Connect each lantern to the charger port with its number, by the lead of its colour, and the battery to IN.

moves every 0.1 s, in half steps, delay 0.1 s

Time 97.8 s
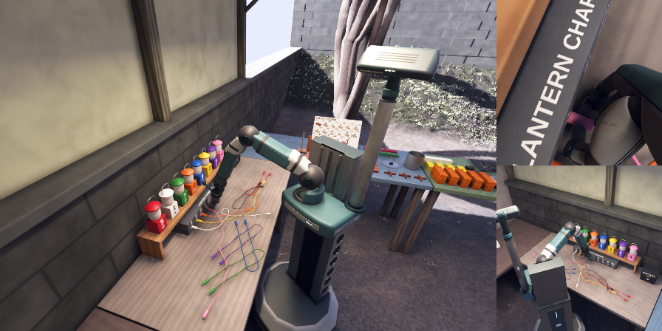C530 R439742526442572462531563572005t516534605i518562607m506545562e500608506

R527502497506490505500i500503500m500498508
R521502498506492505500i500501500m500500506
R514502498m500500505
R506500499502498501500
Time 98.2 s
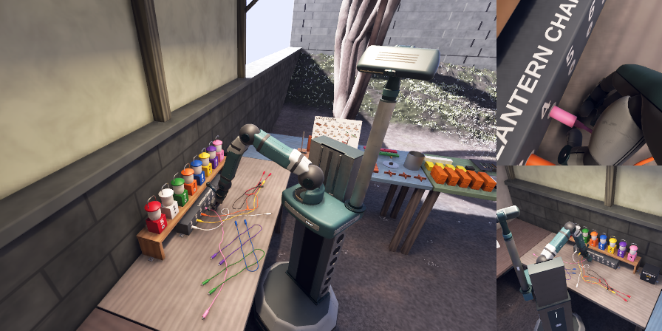C530 R444742525442572462525560576010t517529606i518566607m506543571e501607506

Rm500500502
hold
hold
R500498500t500504501i500496501
R498496499
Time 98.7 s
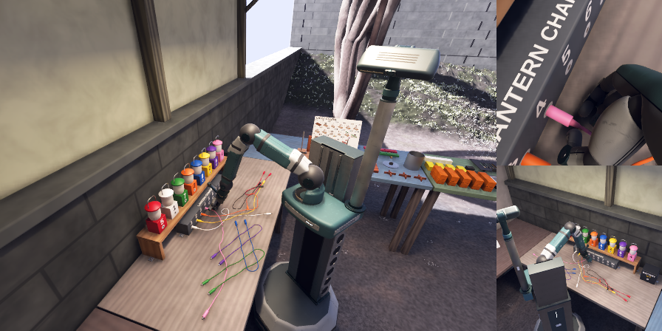C530 R444742525442572462524560576010t517529606i518565608m506543574e501607506

Ri500495500
R498498499t500503500i501494500
Ri501494500
Rt500498500i501495500
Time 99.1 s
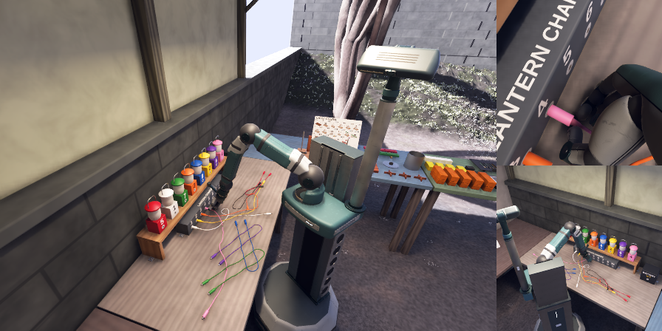C530 R444741525442572462524560576002t517534607i518558608m507543574e502607506

R499502502t500496500i500495500
R495504504i500495500
R490502503t500502499i500498499
R484498501t501510496i501493495m500500498
